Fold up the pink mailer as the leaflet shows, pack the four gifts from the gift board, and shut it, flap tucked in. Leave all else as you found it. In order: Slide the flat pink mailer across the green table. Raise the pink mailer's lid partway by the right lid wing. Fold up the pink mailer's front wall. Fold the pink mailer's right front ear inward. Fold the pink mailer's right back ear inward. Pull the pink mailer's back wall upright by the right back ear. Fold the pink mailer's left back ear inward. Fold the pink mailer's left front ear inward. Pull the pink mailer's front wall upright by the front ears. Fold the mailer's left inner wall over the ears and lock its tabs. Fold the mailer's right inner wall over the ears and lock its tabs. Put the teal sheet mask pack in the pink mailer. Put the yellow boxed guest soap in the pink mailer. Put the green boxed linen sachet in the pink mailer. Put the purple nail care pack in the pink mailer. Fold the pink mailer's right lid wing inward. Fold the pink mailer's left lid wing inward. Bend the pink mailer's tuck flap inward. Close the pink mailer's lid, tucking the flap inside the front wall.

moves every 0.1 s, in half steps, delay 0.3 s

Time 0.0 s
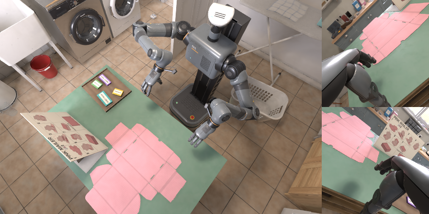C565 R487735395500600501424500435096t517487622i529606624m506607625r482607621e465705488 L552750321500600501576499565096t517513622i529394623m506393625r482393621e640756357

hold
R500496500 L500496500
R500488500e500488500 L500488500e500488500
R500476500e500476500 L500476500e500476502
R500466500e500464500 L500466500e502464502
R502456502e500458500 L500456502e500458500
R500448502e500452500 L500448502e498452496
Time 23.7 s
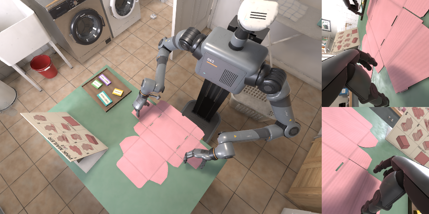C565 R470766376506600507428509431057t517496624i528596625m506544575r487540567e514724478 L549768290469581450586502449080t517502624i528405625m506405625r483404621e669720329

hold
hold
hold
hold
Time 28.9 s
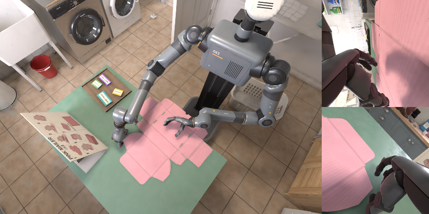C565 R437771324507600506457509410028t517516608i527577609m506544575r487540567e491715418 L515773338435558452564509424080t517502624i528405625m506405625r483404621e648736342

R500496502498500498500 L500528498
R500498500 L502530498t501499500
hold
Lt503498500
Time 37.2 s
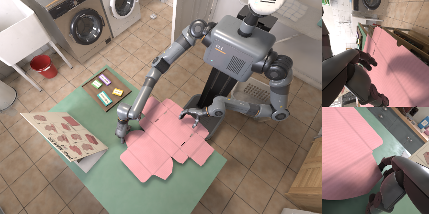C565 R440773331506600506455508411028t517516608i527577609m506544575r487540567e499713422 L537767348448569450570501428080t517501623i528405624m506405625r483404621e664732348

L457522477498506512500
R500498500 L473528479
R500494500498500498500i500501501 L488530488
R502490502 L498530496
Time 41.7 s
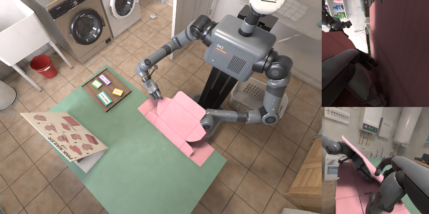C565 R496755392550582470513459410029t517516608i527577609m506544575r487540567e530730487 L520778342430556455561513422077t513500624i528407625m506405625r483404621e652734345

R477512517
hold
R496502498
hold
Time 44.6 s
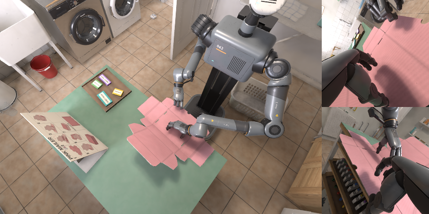C565 R532776382496595470489470405029t517516608i527577609m506544575r487540567e580726494 L522774334477596487569507428080t517502624i528405625m506405625r483404621e635710318

L499498482523498471500
L499506484521498471500
L498514486519498475500
L498530492513500484500
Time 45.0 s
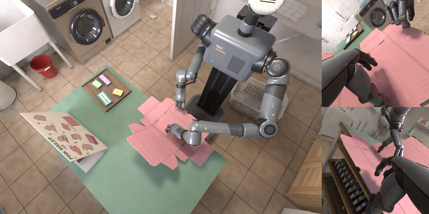C565 R533776381496595469489469406029t517516608i527577609m506544575r487540567e581725493 L523773331498600504570504429080t517502624i528405625m506405625r483404621e625707317

L500540496
L502528500
hold
Lt500499500
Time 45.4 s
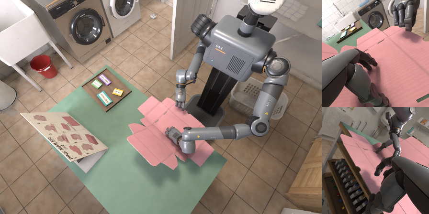C565 R533776382496595469489469406029t517516608i527577609m506544575r487540567e581725493 L522778330510598515571503429081t517503624i528405625m506405624r483405621e616707320

hold
hold
Lt500498500
R500498498
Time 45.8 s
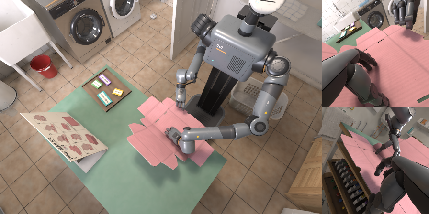C565 R534776382496595469489469406029t517516608i527577609m506544575r487540567e581725493 L522778330510599514571503429081t517502624i528405625m506405624r483405621e616707320

R502498498 Lm500499501
hold
Lt500497500
Lm500500502
hold
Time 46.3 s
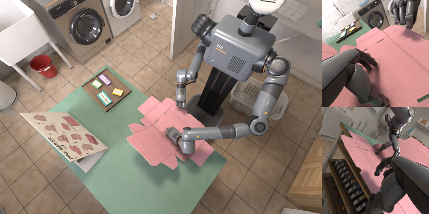C565 R534776382496595469489469406029t517516608i527577609m506544575r487540567e581725494 L522778330509599514571503429081t517502623i528405625m506405624r483405621e616707320

Re490500506 L504518498r500501500
Re471500517
Re457498525 Lm500500501
Re457498523
R496500498
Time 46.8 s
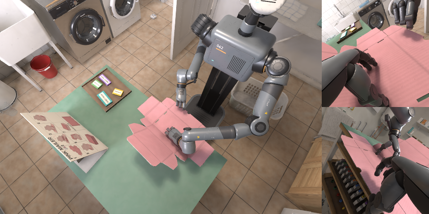C565 R534776382496595469489469406029t517516608i527577609m506544575r487540567e579725495 L523778330509599514571504429081t517502623i528405625m506404625r483405621e616707320

Lt499497501
hold
hold
Lt499497501
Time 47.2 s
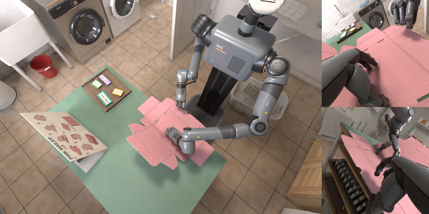C565 R534776382496595469489469406029t517516608i527577609m506544575r487540567e573725498 L523778330509599514571504430081t517502623i528405625m506405625r483405621e616708320

R498504498498500500500 L504520500
R498524498488504502500 L504526498
R498544498478506503500 L504532498
R488536490480506503500 L504534498t499496500
R475516477
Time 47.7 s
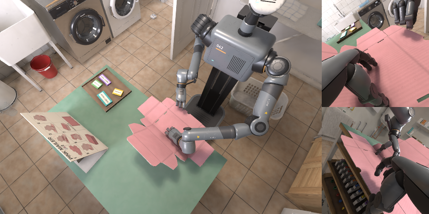C565 R534777382496594467488467406029t517516608i527577609m506544575r487540567e573724499 L522778330509599514571504430080t517502624i528405625m506405625r483405621e616707320

R475492473508506498500
R481472479522510495500e543522455 Lt499494500
R481458481530514493500e534524449
R475452477530516493500t500501500e508532446 Lt499493501
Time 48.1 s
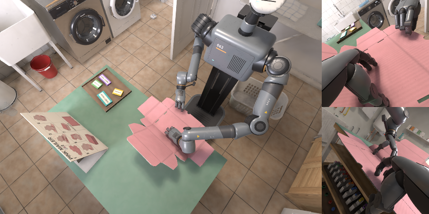C565 R531781379493591460485459410029t517515608i527577609m506544575r487540567e573726496 L522778330509599514571503429082t517504623i528405625m506406624r483405621e616708320

R463448469526518493500e478538445 Lm500499501
R457448461522520493500e448544446
R450456454514522496500t499503499e430542446 L506532500502500496500
R444468452508522498500e424536450 Lt499493501m500499502
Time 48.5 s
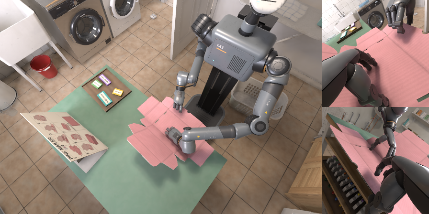C565 R528774377494597478474477406030t518514609i527577609m506544575r487540567e576733486 L522778330509599513571503430081t517502623i528405625m506405624r483405621e615708320

R442484452502520500500t499503498e423526459 L506532498t499493501r500499500
R444498452500518502500t498503498e427518466
R449512456498516502500e449512468
R453522460496514502500e475510469
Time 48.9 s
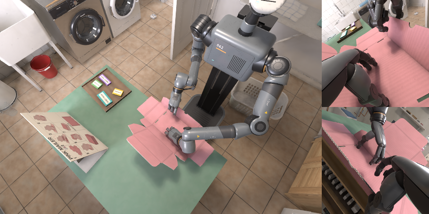C565 R518765368494599487459485410029t518515608i527577609m506544575r487540567e561740476 L522778330509599513571503430081t517502623i528405625m506405624r483405621e616707320

R461526467498512502500e479508475
R467524475498510502500t498500500e483506481 Lt498494501
R476494487
R484456499t498499500
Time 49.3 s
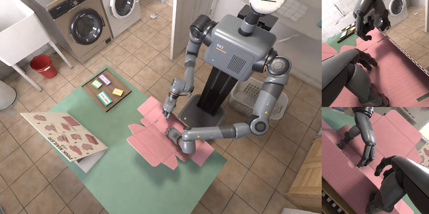C565 R508768360491599486448483416027t518517607i527577609m506544575r487540567e553742469 L522778330509599513571503430080t517501624i528405625m506404624r483405621e616707320

R491432522500498496500 Lm500500502
R494426546498494492500
R492444556494484488500t501499501 Lm500500502
R488468556489476482500
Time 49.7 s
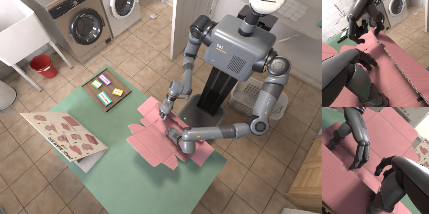C565 R506760361491598485446482417027t516517607i527577609m506544575r487540567e550742468 L522778330509599514571503430080t517502624i528405625m506404625r483405621e616708320

R486486552487474478500 Lm500501501
R486492546485472476500
R485496542485472476500 Lt498494500
R485500542485472476500
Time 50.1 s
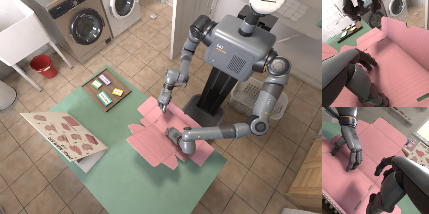C565 R505752371502598478456482412028t517516608i527577609m506544575r487540567e547738481 L522778330508599514571504430080t517502624i528405625m506405625r483405621e616708320

R485502541485474478500
R485500541487474478500
R485502539487472476500 Lt498493501
R487502538485472476500
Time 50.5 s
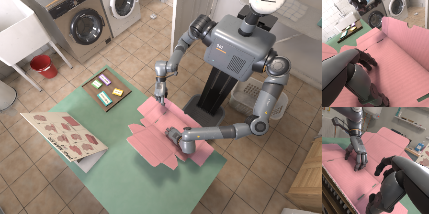C565 R504750382526592470473477406028t517516608i527577609m506544575r487540567e542730493 L522778330509599514571504430081t517502623i528405625m506405624r483405621e616708320

R487502538485472476500
R487502536487474478500
R491502520491482484500
R494502504
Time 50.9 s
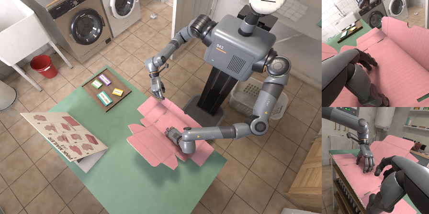C565 R503750392546583468489470405028t517516608i527577609m506544575r487540567e538727496 L522778330509599514571503430081t517502623i528405625m506405624r483405621e616708320

hold
Lt497492501
hold
R496504496
